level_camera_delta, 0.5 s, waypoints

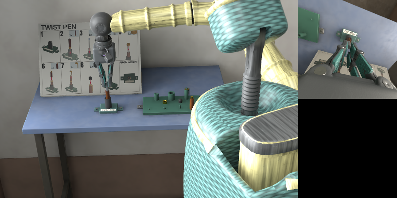R -192 923 1671, 0 100 -1, -100 0 -2, 9. Camera 1049, -2 52 85, 100 3 0

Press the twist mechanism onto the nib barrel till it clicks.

R500503500500500500521
